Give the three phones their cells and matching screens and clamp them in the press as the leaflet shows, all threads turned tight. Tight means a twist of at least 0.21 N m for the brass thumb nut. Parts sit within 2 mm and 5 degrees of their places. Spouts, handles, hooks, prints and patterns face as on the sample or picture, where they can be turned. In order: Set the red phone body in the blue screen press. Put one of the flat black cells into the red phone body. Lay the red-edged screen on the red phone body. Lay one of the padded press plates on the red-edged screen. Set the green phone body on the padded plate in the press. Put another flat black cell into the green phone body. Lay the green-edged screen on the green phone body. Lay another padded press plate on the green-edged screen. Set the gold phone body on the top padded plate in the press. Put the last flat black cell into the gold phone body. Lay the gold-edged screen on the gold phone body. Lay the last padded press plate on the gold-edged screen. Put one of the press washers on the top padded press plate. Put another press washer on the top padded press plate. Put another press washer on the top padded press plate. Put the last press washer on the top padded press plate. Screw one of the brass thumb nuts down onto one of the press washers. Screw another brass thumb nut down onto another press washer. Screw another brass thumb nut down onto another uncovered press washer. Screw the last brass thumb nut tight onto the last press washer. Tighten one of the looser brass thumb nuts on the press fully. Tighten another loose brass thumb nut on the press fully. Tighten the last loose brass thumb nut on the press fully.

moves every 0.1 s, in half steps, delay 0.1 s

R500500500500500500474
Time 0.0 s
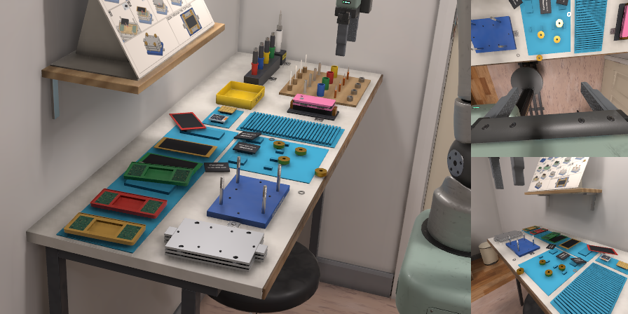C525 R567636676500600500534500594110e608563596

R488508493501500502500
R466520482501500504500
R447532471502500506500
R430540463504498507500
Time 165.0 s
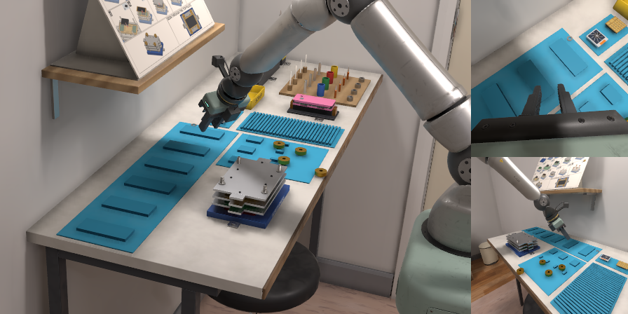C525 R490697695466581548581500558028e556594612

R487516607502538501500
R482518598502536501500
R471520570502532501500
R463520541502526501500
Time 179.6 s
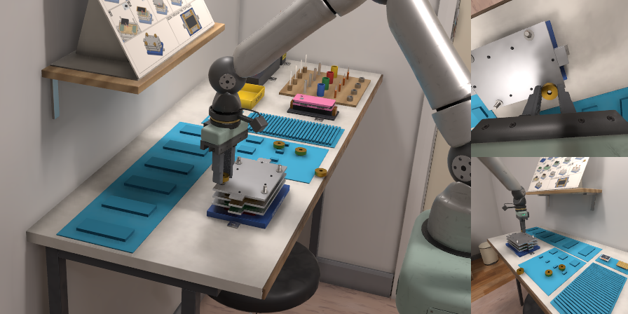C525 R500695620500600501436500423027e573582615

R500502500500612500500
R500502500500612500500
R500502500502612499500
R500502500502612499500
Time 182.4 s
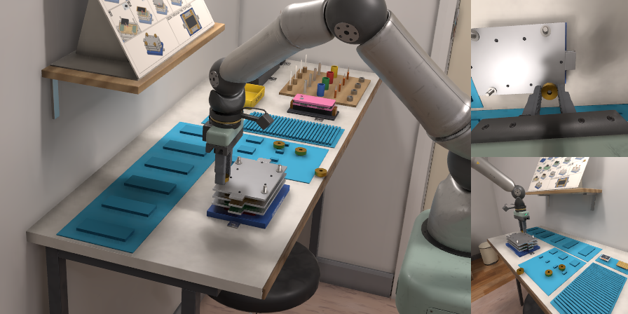C525 R500695620499600501459500409027e551587564

R500502500500564500500
R500502500500522500500
hold
hold
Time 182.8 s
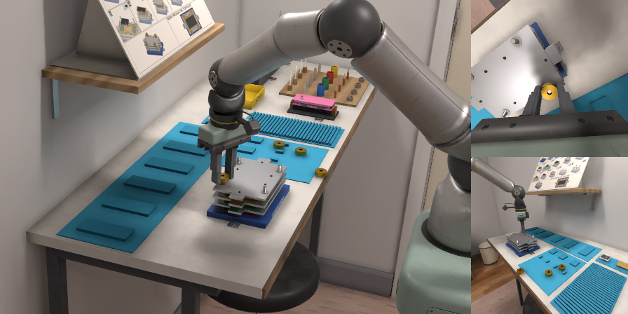C525 R500695620500600501427500432027e547591558

R501502502500498500510
R501502502500500500509
R500502500500500500500
hold
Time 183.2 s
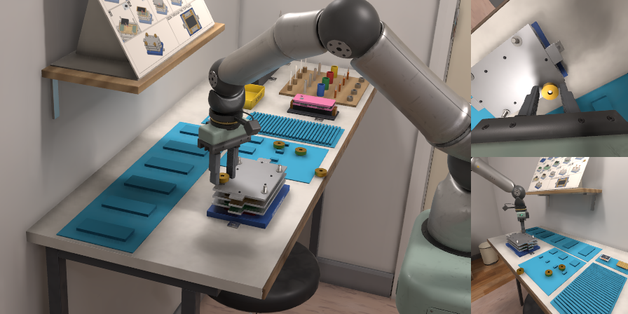C525 R500695620500600501427500432036e547591558

R500500500500492500500
R500500500500452500500
R500500500500408500500
R501498502500390500500
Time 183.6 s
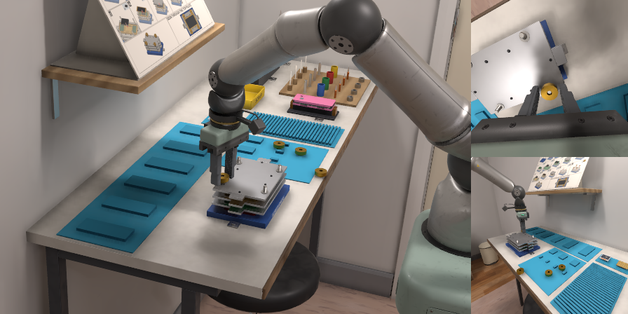C525 R500695620500600501447501415036e548590559

R500498500500388500500
R499500498500388500500
R500500500500386500500
R499500502500386500500
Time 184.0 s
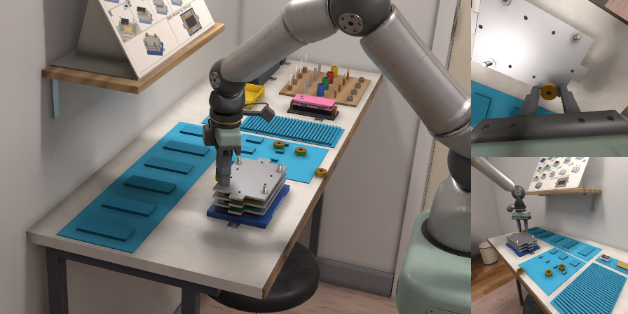C525 R500695620499600501529501404036e553584567

R500498500500388500500
R499500498500388500500
R500500500499386498500e512492530
R500500500499386498500
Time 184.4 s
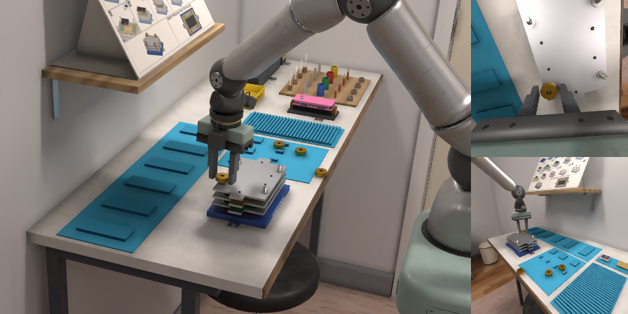C525 R500695620500600500596500471036e557581577

R500500500500388500500
R500500500500388500500
R500500500500388500500
R500500500500388500500
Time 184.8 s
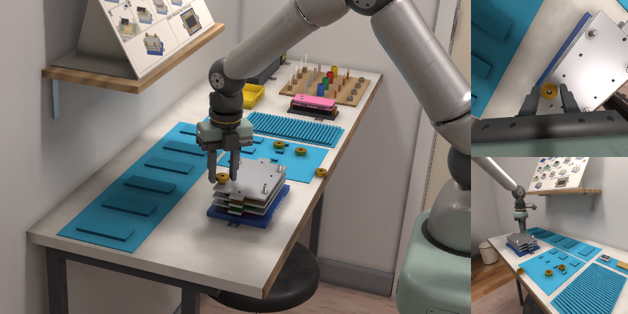C525 R500695620500600500589500545036e559580583

R502498499500388500500
R500500500499388498500
R501500502499386498500
R500500500500386500500
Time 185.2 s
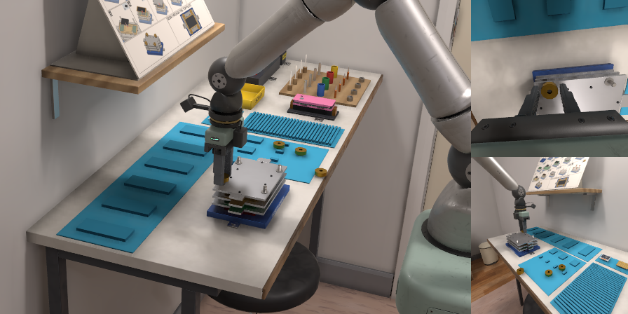C525 R500695620500600500524500597036e562579590

R500500500500388500500
R500500500500388500500
R498500501498388501500
R500500500500388500500
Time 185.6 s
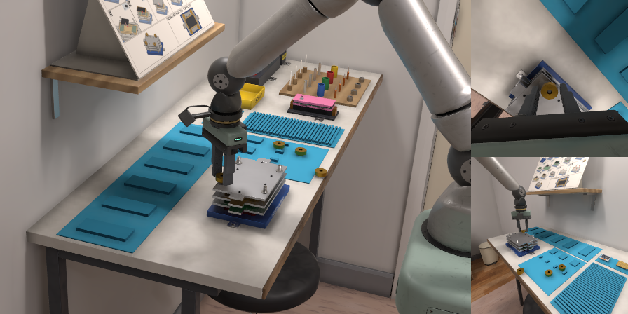C525 R500695620500600500442500581036e565579596

R500500500500386500500
R500500500500386500500
R501500502500388500500
R500500500500388500500e511504526
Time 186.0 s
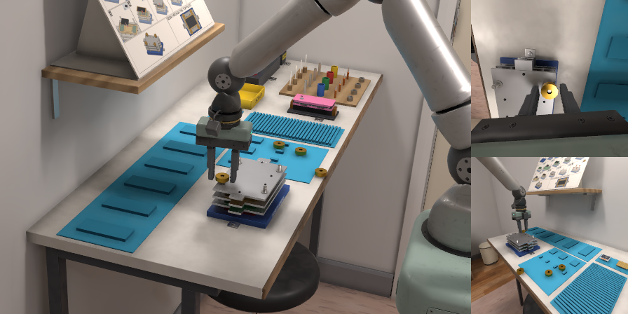C525 R500695621500600500400500508036e568579604

R500500500500388500500
R500500500498388501500
R500500500498388501500
R500500500500386500500
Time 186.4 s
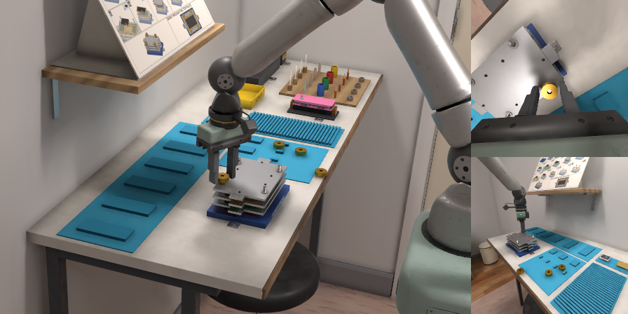C525 R500695621500600500429500430036e571581610

R499502498500394500500e516518545
R500500500500436500500
R501500502500480500500
hold
